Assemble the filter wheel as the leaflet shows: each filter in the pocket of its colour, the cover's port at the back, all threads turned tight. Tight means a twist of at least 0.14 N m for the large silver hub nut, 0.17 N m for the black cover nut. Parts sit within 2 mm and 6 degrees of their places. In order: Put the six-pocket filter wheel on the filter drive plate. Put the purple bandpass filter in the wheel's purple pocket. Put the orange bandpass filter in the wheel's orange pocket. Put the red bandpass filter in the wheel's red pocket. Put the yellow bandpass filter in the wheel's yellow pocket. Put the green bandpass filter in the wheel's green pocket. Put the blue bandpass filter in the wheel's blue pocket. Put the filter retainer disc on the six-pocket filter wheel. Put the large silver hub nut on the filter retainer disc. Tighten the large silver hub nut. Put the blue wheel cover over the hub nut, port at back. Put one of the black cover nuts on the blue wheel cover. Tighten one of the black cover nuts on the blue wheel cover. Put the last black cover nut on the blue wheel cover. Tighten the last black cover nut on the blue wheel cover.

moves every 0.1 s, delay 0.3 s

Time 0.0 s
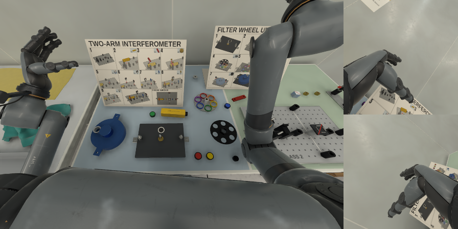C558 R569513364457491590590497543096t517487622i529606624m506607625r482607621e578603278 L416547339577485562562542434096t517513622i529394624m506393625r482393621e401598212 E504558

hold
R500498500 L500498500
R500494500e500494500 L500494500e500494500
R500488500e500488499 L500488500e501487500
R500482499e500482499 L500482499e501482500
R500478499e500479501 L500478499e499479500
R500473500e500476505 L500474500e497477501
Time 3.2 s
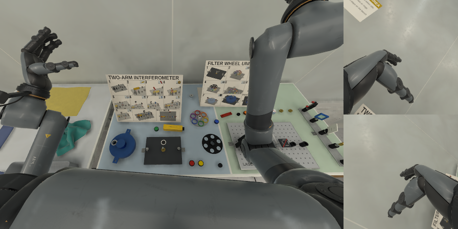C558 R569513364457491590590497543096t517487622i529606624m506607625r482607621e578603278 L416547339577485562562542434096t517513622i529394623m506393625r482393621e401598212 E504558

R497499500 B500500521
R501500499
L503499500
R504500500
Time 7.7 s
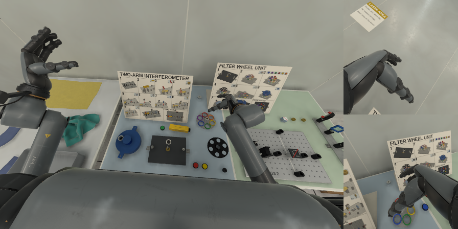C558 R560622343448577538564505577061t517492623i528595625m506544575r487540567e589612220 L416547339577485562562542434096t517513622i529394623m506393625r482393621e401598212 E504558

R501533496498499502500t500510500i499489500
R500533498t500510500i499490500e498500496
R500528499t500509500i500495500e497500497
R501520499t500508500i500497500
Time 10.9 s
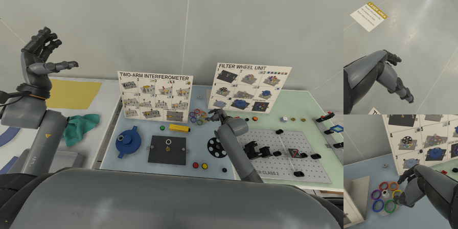C558 R559651344444576531561513578022t517519623i526573625m506544575r487540567e584614219 L416547339577485562562542434096t517513622i529394623m506393625r482393621e401598212 E504558

R471506507500498500500
R475515507
R486516504
R494510501
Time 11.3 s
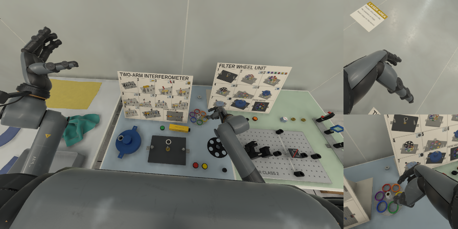C558 R554647345443576531560513579022t517520623i526573625m506544575r487540567e582615222 L416547339577485562562542434096t517513622i529394623m506393625r482393621e401598212 E504558

hold
hold
hold
R499506507
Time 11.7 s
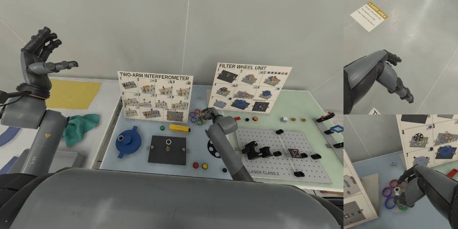C558 R548652346443576530560513579022t517520623i526573625m506544575r487540567e579616223 L416547339577485562562542434096t517513622i529394623m506393625r482393621e401598212 E504558

R497511512
R497513511
R499514506
R500512503
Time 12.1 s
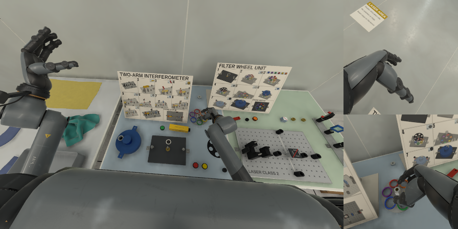C558 R548654348443576530560513579022t517520623i526573625m506544575r487540567e578617226 L416547339577485562562542434096t517513622i529394623m506393625r482393621e401598212 E504558

R500510500
R500506499
hold
hold
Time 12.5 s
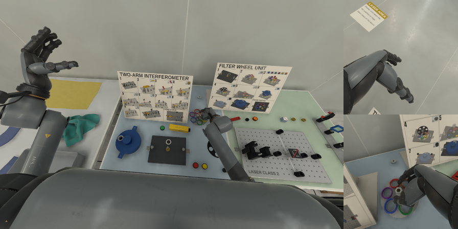C558 R547659351443576530560513579022t517520623i526573625m506544575r487540567e576618228 L416547339577485562562542434096t517513622i529394623m506393625r482393621e401598212 E504558

R500500500
Rt500502500i500497500
R500500501t500504500i500495500
Rt500504500i500495500
Rt500504500i500495500
Rt500504500i500495500
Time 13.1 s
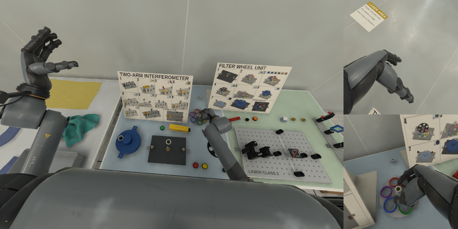C558 R547661351443576530560513579021t517520623i526572625m506544575r487540567e576618228 L416547339577485562562542434096t517513622i529394623m506393625r482393621e401598212 E504558

Ri500495500
Rt500504500i500495500
Rt500499500i500495500
Ri500495500
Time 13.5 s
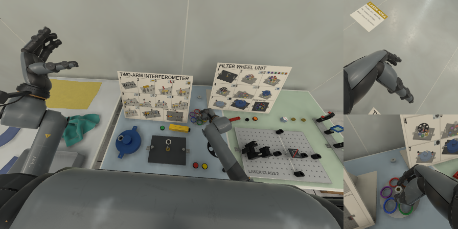C558 R547661351443576530560513579013t517525623i525565625m506544575r487540567e576618228 L416547339577485562562542434096t517513622i529394623m506393625r482393621e401598212 E504558

Rt500501500i500498500
Rt500512498i499490496m500500498r500500499
Rt502522494i499482492m500500497r500500497
Rt502527491i498476488m500500497
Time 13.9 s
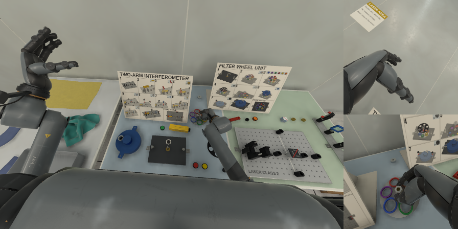C558 R547661351443576530560513579011t517525624i525560625m506544575r487540567e576618228 L416547339577485562562542434096t517513622i529394623m506393625r482393621e401598212 E504558

R500499500m500500497r500500497
R500495500t504525491i498476488m500500497r500500497
R500485500m500500497r500500497
R500474500t506524492i498475488m500500497r500500497e509497502
R500462500
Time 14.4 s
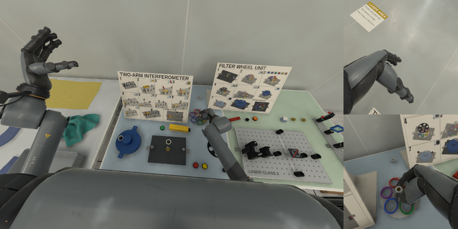C558 R547660351443576530560514579006t515529623i525559624m506544571r487540563e576618228 L416547339577485562562542434096t517513622i529394623m506393625r482393621e401598212 E504558

R500455500t508524492m500500497r500500497
R500460501
R500472500m500500497r500501498
R500484500
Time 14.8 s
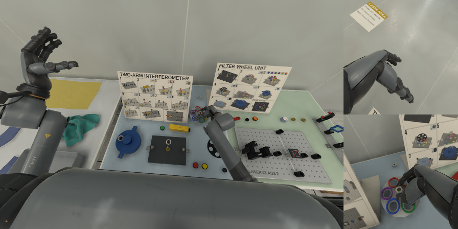C558 R547647351443576531560513579006t513529623i525559624m506544568r487540560e579617228 L416547339577485562562542434096t517513622i529394623m506393625r482393621e401598212 E504558

hold
Rt508525491m500501499r500501499
hold
R502499499
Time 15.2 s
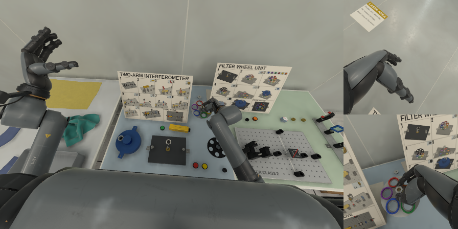C558 R547637351443577530560513579006t514529623i525559624m506544565r487541558e581617230 L416547339577485562562542434096t517513622i529394623m506393625r482393621e401598212 E504558

R511499495
R519500487500501500500
R517500472500502500500
R510499458500502500500t509525491r500501500e503491457
